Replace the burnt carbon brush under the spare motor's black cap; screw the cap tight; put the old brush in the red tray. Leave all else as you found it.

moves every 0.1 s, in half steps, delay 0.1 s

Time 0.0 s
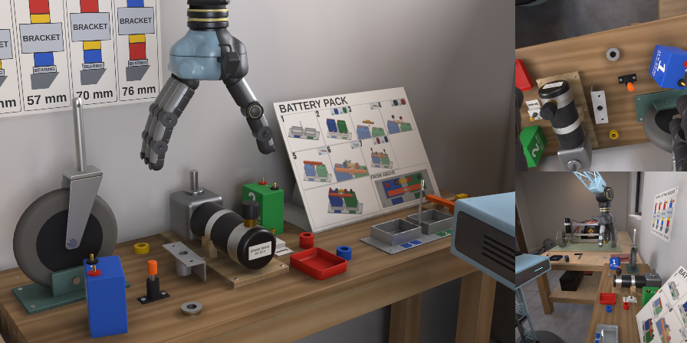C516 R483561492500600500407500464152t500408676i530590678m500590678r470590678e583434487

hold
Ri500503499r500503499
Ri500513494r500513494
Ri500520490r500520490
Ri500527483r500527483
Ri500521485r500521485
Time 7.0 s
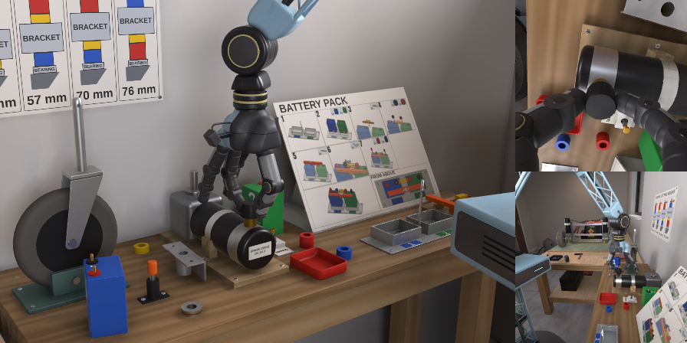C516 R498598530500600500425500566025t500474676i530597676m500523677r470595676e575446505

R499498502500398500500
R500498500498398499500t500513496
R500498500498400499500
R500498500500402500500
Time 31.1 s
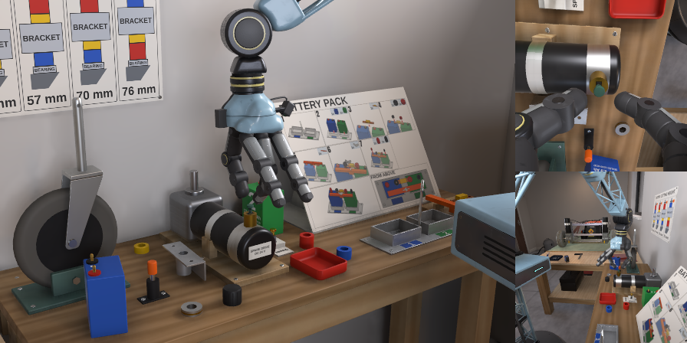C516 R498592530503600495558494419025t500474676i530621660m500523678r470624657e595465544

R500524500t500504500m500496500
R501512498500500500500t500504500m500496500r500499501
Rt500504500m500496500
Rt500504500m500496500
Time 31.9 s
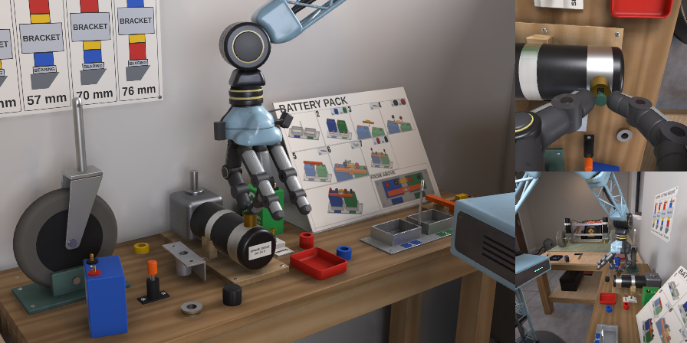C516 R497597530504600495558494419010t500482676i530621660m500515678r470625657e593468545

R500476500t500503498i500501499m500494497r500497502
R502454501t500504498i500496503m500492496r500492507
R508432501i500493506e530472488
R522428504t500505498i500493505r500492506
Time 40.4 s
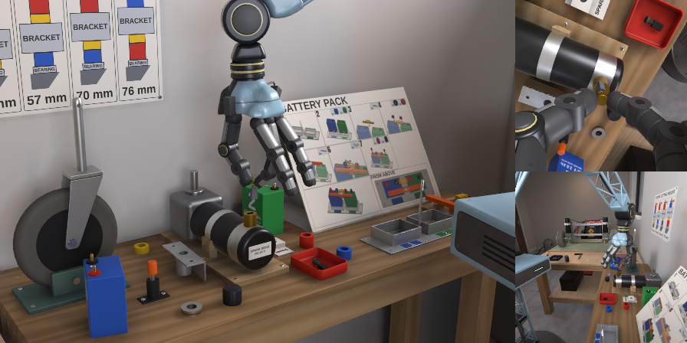C516 R498586533506600497582494443007t500484676i530600674m500515678r470599675e595461540

R500518500i500496502
R500506500
hold
R502500501
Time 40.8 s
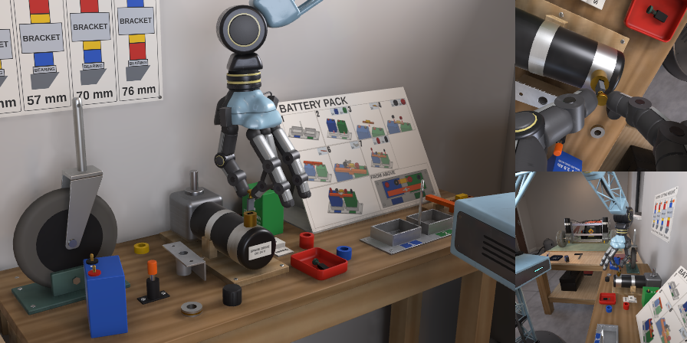C516 R497590531505600496582493443007t500484676i530596676m500515678r470599675e593463541

hold
R501502498
R499506497
R501506498
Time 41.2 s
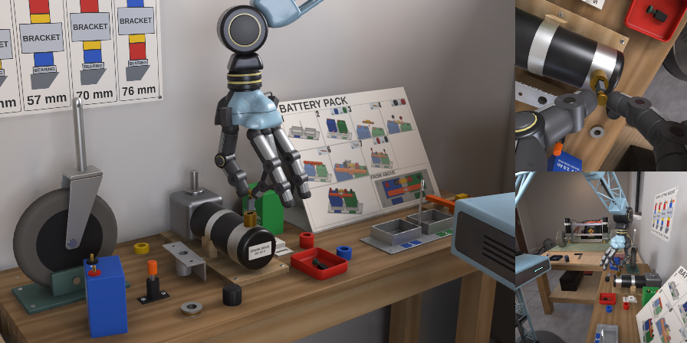C516 R497590530505600496582493443007t500484676i530595676m500515678r470599675e593463541

hold
hold
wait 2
R498502499
hold
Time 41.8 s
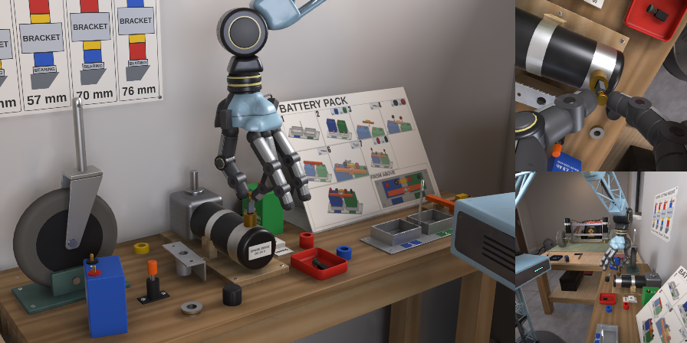C516 R497591530505600496582493443007t500484676i530595676m500515678r470599675e593463542

R500504500
R500504500
R500504500
R500504500
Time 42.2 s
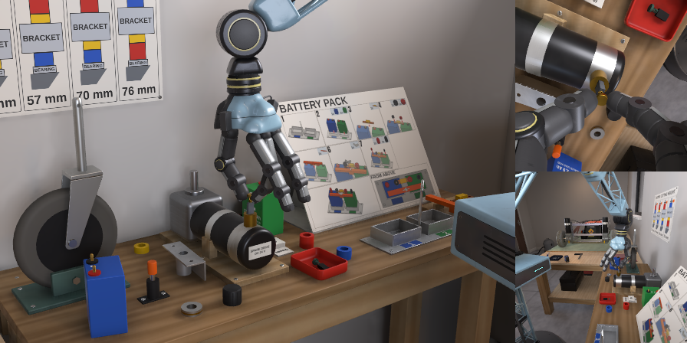C516 R497591530505600496582493443007t500484676i530595676m500515678r470599675e593464542

R500506500
R500508500
R500510500
R501510498
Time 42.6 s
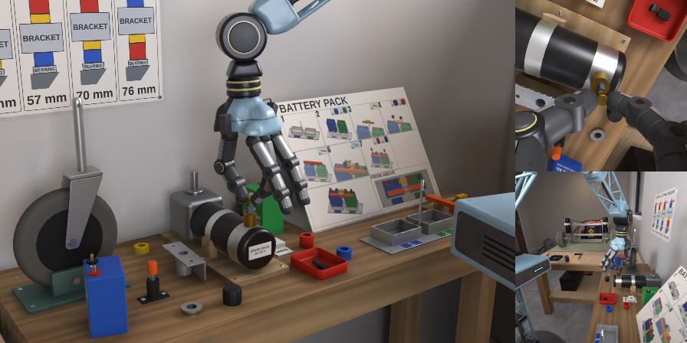C516 R497593530505600496582493443007t500484676i530595676m500515678r470599675e592464542

R500510500
R500512500
R500512500
R501510498
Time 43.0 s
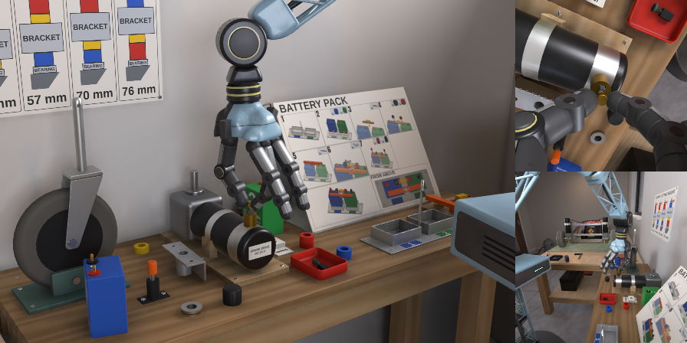C516 R497595530505600496582493443007t500484676i530595676m500515678r470599675e591465543

hold
R502502501
hold
hold
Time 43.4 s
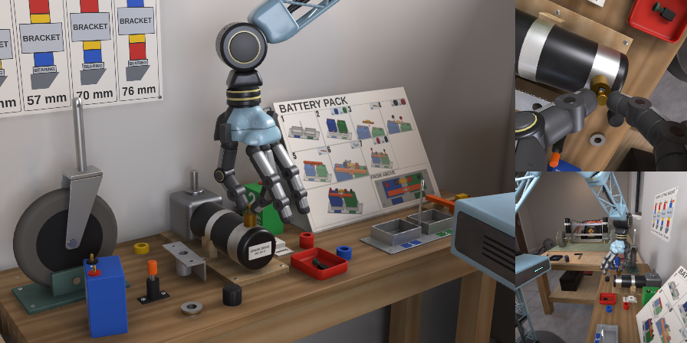C516 R497597530505600496582493443007t500484676i530595676m500515678r470599675e591466543

R500500500500502500500t500505498m500492497
Rt500502499m500497499
Rt500499500m500501500
R500498500
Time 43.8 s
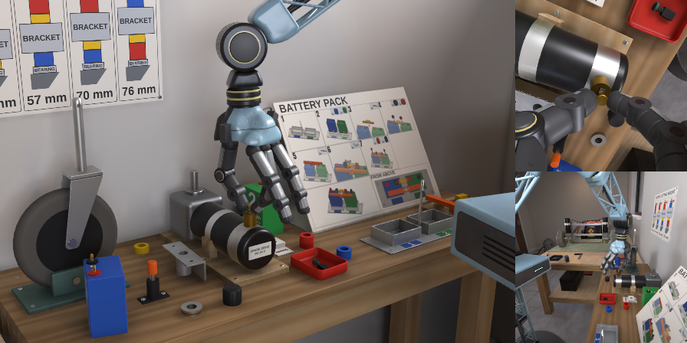C516 R497597530505600496581493442009t500484676i530595676m500516678r470599675e591466543

R500488500t500499500m500501500
R501474498t500499500
R498462484501500503500t500497500m500503500
R491458462501502503500t500493500i500510495m500506500r500508495
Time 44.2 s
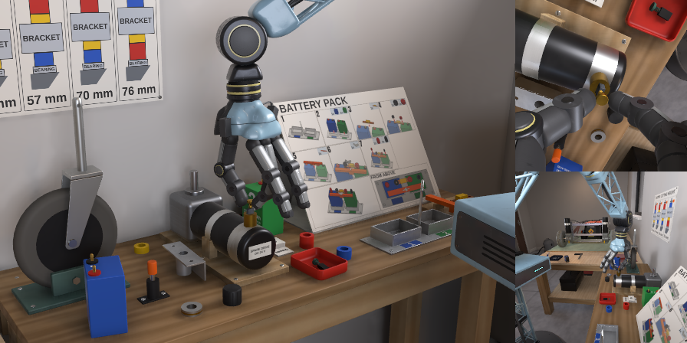C516 R497593530505600496581494442012t500482676i530595676m500517678r470599675e592465542

R484476431501502503500t500490500i500517491m500509500r500514491
R478500408501504503500t500488500i500521487m500510500r500519487
R475516398503504503500t500488500i500517487m500511500r500515489
R478528403503504503500i500510492r500511491
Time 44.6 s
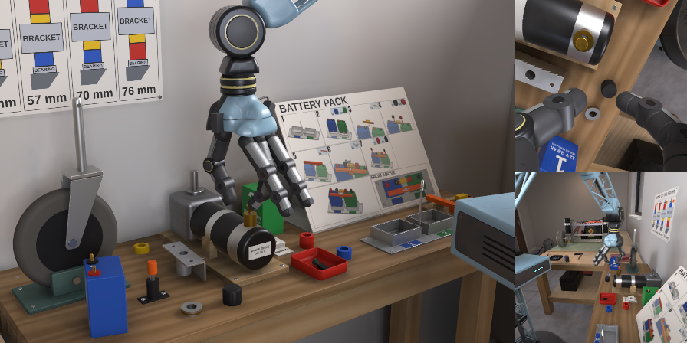C516 R493590514503600498580496440032t500472676i530614666m500527678r470615665e589459536

R486560430501506503500i500508493r500507494
R491586462501506503500i500509492e446534500
R497594486501504503500i500505496e451542511
R501584496501502503500i500505496r500501499
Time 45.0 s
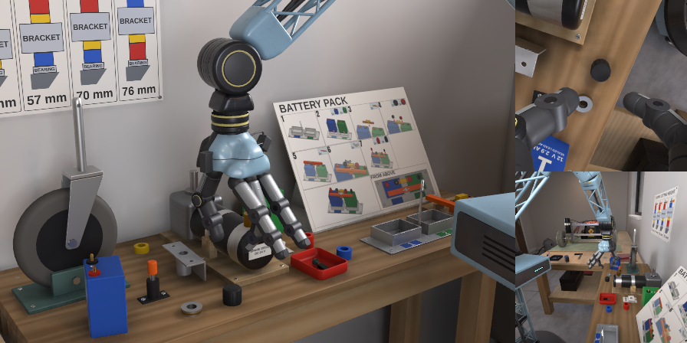C516 R490604501501600500578499437044t500465676i530621660m500533678r470624658e577462531

R503562499
R502542501
R500520500
Ri500502498
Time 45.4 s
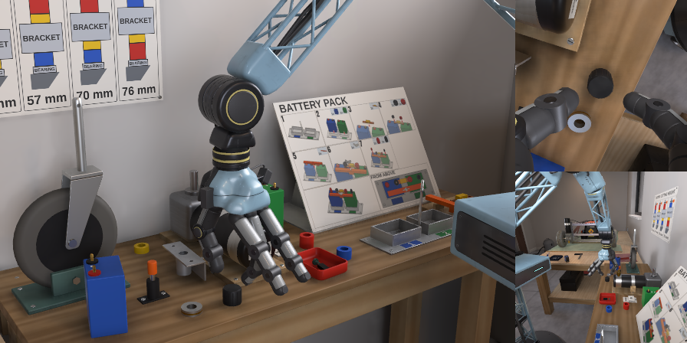C516 R490616501500600500577500436045t500465676i530623658m500533678r470624657e570469532

hold
hold
hold
R499514502t500501500m500499500
R499530502
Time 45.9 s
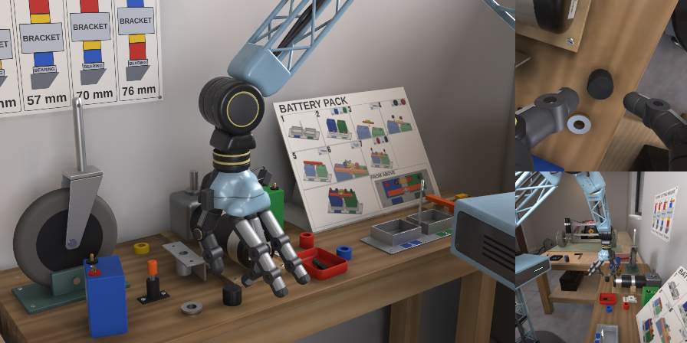C516 R490617501500600500577500436045t500465676i530623659m500533678r470624657e570469532

R500538500
R500532500t500502500i500502498m500498500
R500526500t500506500m500494500
R500520500t500509500m500491500
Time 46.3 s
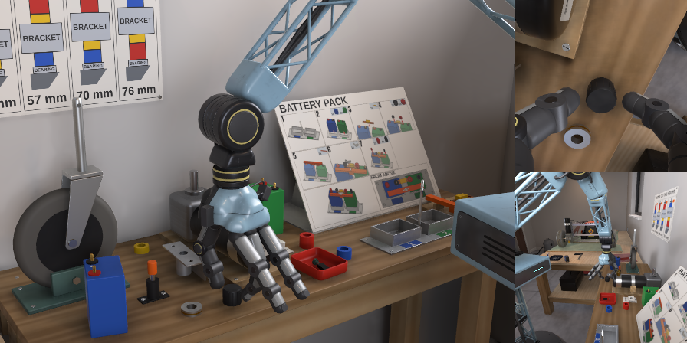C516 R490625501500600500577500436040t500467676i530622659m500531678r470624657e565474533

Rt500506500m500494500
R502502501t500506500m500494500
Rt500504499m500493498
R500500500t500512496i500499500m500480493r500495504
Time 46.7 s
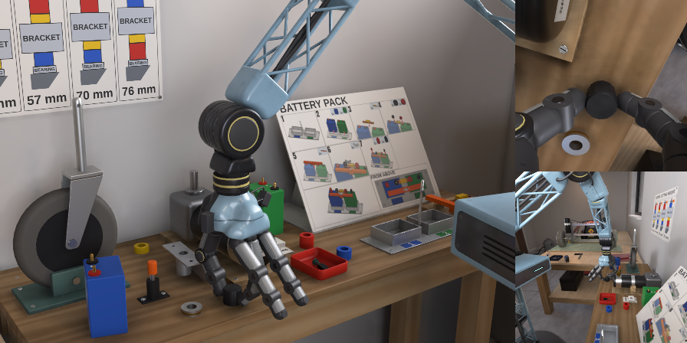C516 R490626501500600500577500436028t500473676i530622660m500525679r470624657e565474533

Rt500519492i500495504m500470487r500493506
Ri500493506m500472488r500492506
R500496500t500518494i500494504m500473489r500492506
R500476500t500517494i500495503r500492506
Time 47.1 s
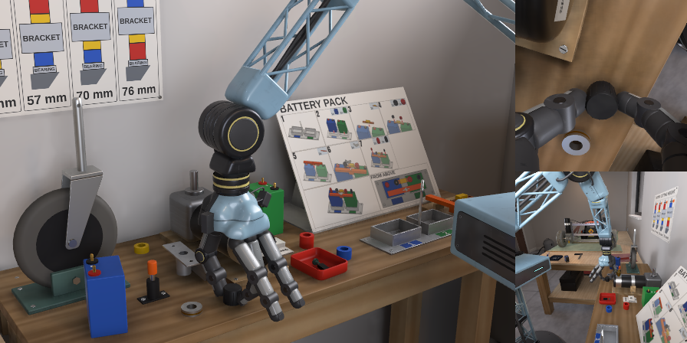C516 R490626501500600500577500436025t500475675i530614666m500524678r470617663e565474533

R500452500i500496503r500492505
R502426501500492500500i500492505r500492505
R503408499500482500500t500516494i500493504m500474489r500492505
R500396500500474500500i500497502r500492504
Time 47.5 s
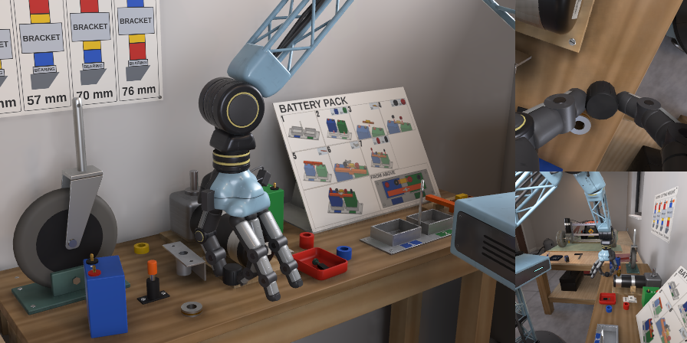C516 R490614501500600500580500440025t500475675i530606671m500524678r470607669e569469532

R501392503500470500500i500497501r500492504e557464503
R504400523500466500500m500473489r500493504
R512414547498464499500
R520448576499466497500i500496502r500496503
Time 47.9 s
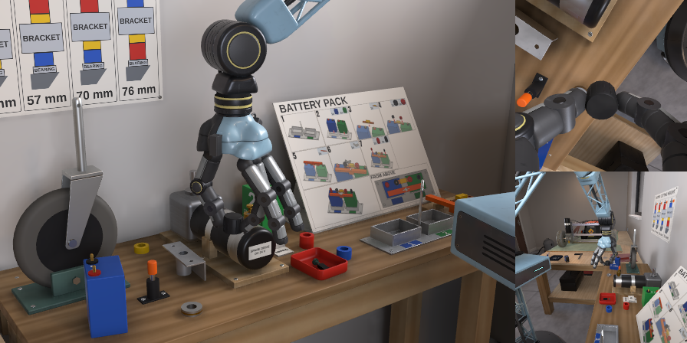C516 R491592504499600501591501460025t500475675i530601673m500524678r470598674e582460533

R524482597501468498500i500495503
R525500602500472500500
R523504589500476500500
R517512560500484500500
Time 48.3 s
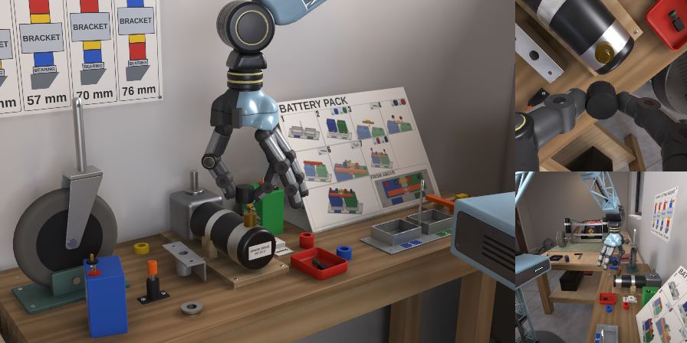C516 R496588524500600500598500481025t500475675i530597676m500524678r470595677e594462541

R508518535500492500500
R503514514500496500500
hold
hold
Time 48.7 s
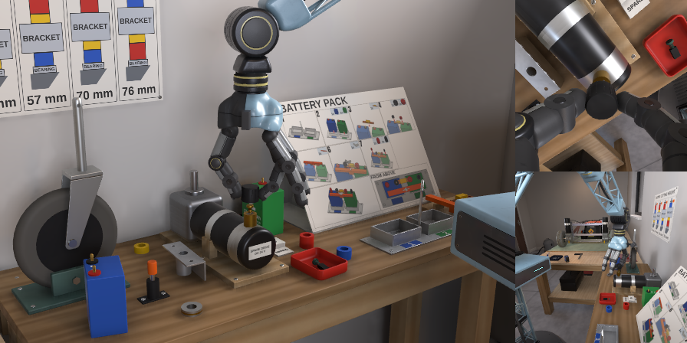C516 R498590530500600499599500488025t500475675i530596676m500524678r470595677e598466546

hold
R501512498
R499524497
R499528497
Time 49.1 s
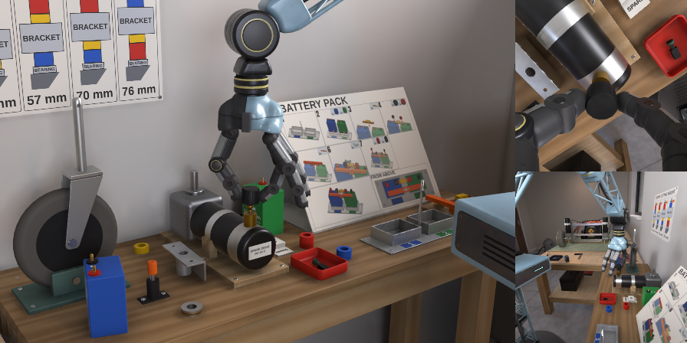C516 R498592530500600500599500488025t500475675i530596676m500524678r470595677e598466546

R501522498
R501518498
R501514498
R500508500
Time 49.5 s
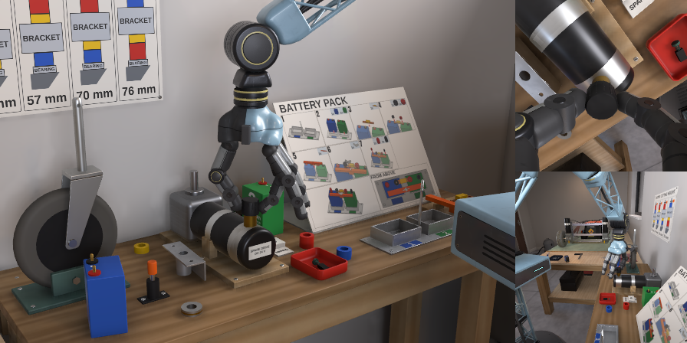C516 R498597530500600500599500487025t500475675i530596676m500524678r470595677e595468547

hold
hold
R501504498500526500500
R501504498500552500500e489484483
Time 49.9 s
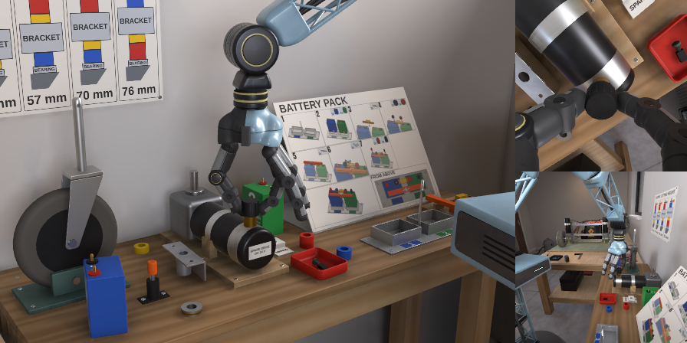C516 R498597530500600500599500486025t500475675i530596676m500523678r470595677e595468547

R499502497500572500500t500518494i500501499m500472489r500500499
R499502497500586500500
R499504497500594500500
R499504497500594500500i500498500
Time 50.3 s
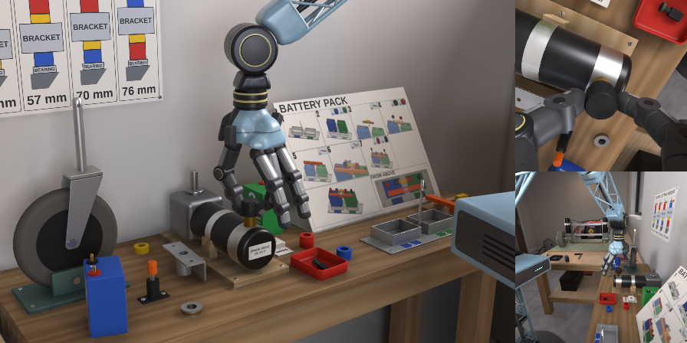C516 R497597530500600500576500435025t500474675i530597676m500523678r470595676e592463541

R498502499500596500500
R496504499500598500500
R496504499500598500500
R496502499500598500500
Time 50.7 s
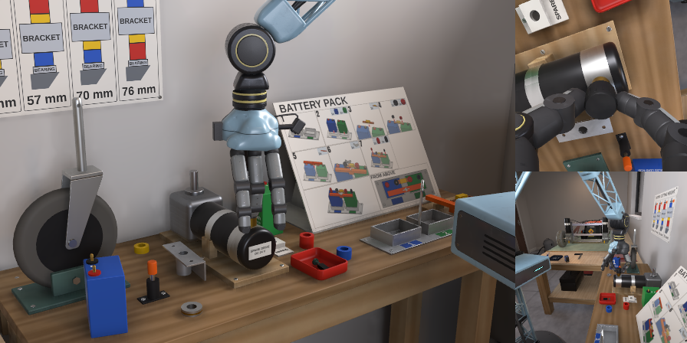C516 R497597530500600500506500400025t500474676i530595676m500523678r470595676e586455529

R496504499500598500500e479482462
R496504499500598500500
R498502499499598502500t500518494m500474490r500499501
R496504499500600500500
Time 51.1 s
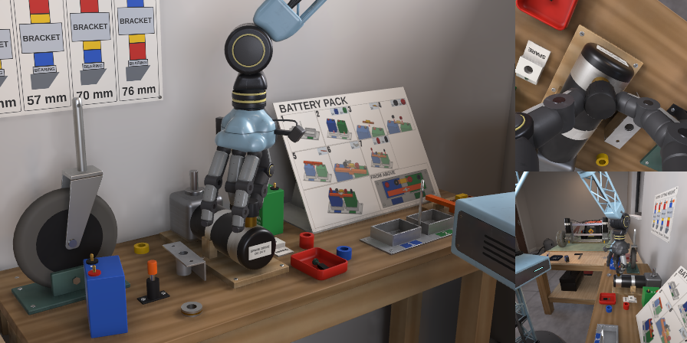C516 R497597530500600500446500416025t500474676i530595676m500522678r470595676e583452523

R497504501500602500500
R497504501500602500500
R498504499500604500500t500517494m500476490
R498504499500604500500
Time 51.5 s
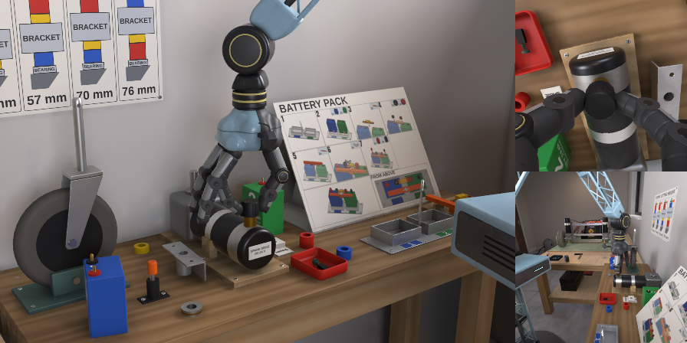C516 R497597531500600500403500476025t500474676i530595676m500522678r470594677e579448514

R497504501502602501500
R498504499502602501500
R498504499499604502500t500519494m500475490
R498504499499604502500
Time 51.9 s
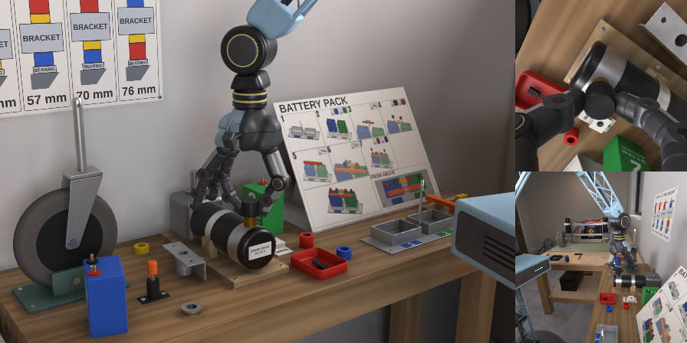C516 R498597531500600500413500549025t500473676i530595676m500522677r470594677e574446505

R500504500500604500500
R498504499500604500500
R500504500500602500500
R500504500502602501500
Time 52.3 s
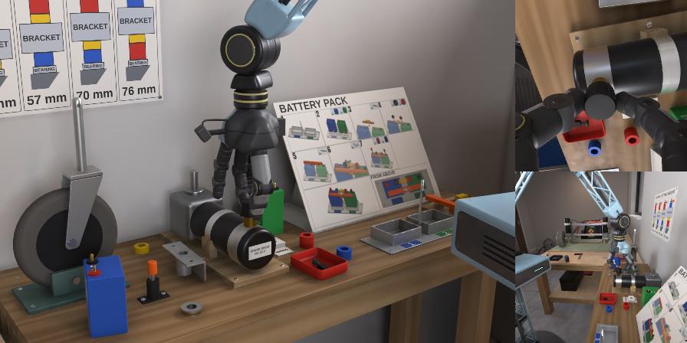C516 R498597531500600499480501598025t500474676i530595676m500522677r470594677e569444495

R498504499502604501500
R499504497500604500500
R499504497500602500500
R498504499500602500500
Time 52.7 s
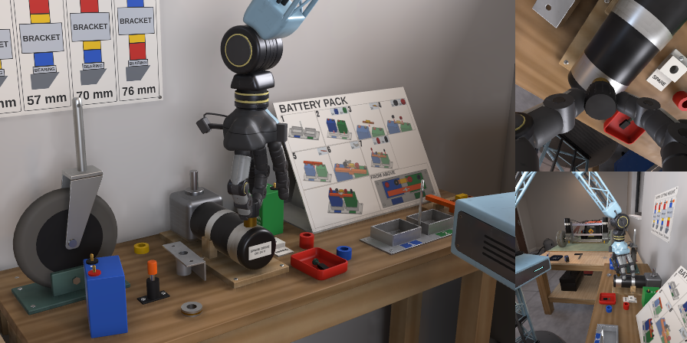C516 R498597530500600500553500585025t500474676i530595676m500523678r470594677e564444486

R498504499500604500500
R498504499500604500500e477508465
R499504497501604498500
R499504497501602498500t500514495m500478492
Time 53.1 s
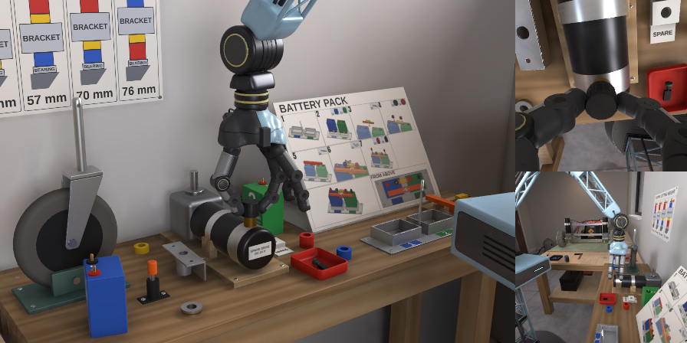C516 R498598530500600500594500533025t500474676i530595676m500523678r470594677e561445480

R499504497500588500500t500506498m500491497
R499504497500570500500t500499500m500499500
R500504500500542500500m500501500
R500504500500516500500t500499500
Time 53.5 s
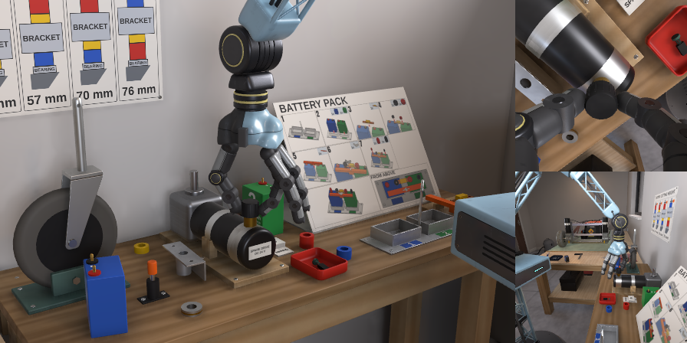C516 R498598530500600500597500475028t500473676i530595676m500524678r470594677e557447473

Rt500499500
Rt500498500i500502499m500502500r500502499
Rt500495500i500509496m500505500r500509496
Rt500495500i500516492m500505500r500517491
R500500500500490500500t500497500i500517490m500503500r500517490
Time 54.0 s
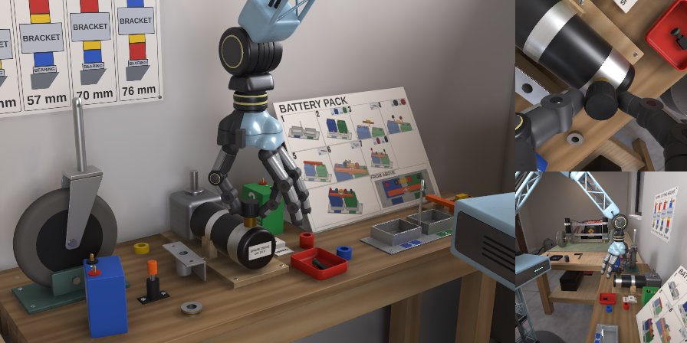C516 R498598530500600500596500472033t500471676i530597675m500527678r470597675e556447472

R501498503500468500500i500516489r500516490
R500498504500440500500i500514490r500514490
R501500503500416500500i500510493r500511491
R500500500500404500500i500506495
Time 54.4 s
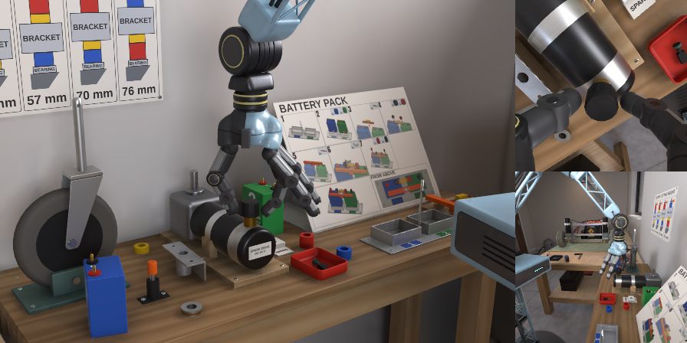C516 R498598530500600500600500495039t500468676i530619662m500530678r470618663e558446475

R500500500500400500500r500504497
R500498500500398500500i500502498r500505496
R500500500500398500500i500503497r500503497
R499500502500398500500
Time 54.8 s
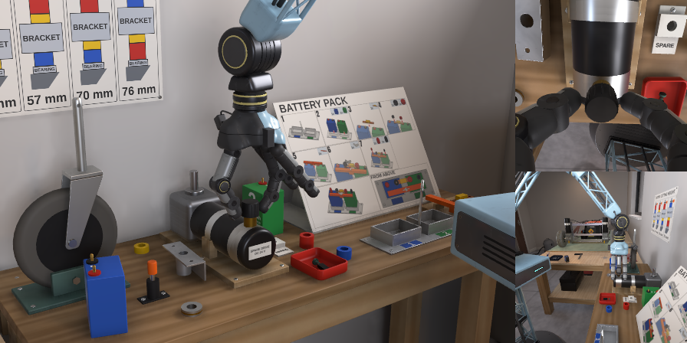C516 R498598530500600500577499564039t500468676i530622659m500530678r470624658e562445482

R499500502500400500500r500501499
R500500500498400499500i500504496r500503497
R501500498498398499500
R500500500499398502500
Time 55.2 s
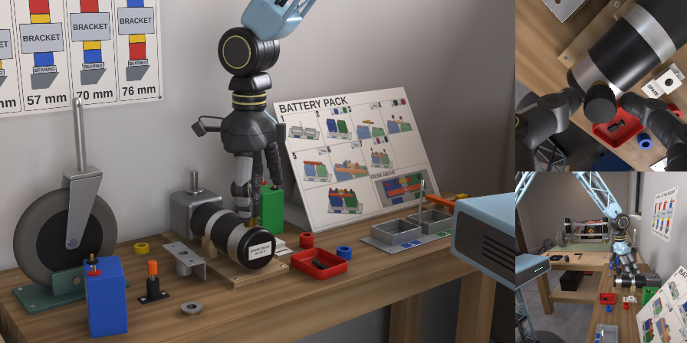C516 R497598531501600500511499599039t500468676i530622659m500530678r470623659e566445491

R500500500499400502500
R502498501500400500500
R500500500500400500500
R500500500500400500500
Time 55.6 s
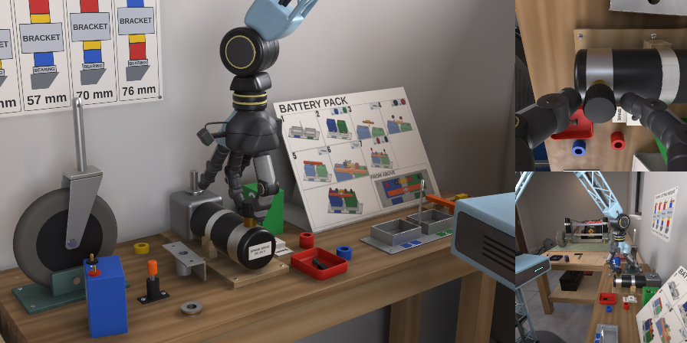C516 R497598531500600500432500573039t500468676i530622659m500530678r470622659e572445501

R500500500500398500500e522508547
R501500498498398499500
R500500500498400499500
R500500500500400500500
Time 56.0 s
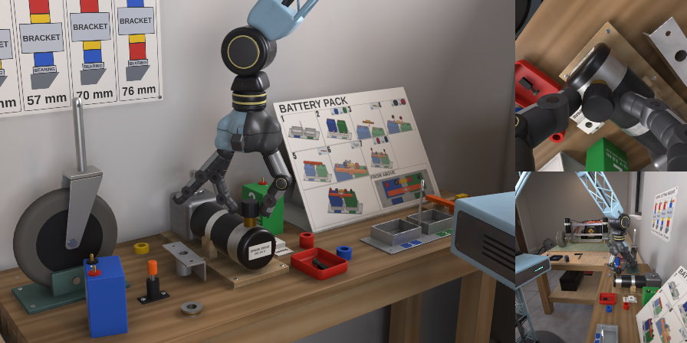C516 R497598530500600500401500515039t500468676i530622659m500530678r470622659e576446508

R501500498500398500500
R503500499500398500500
R502500501500400500500
R500500500500402500500
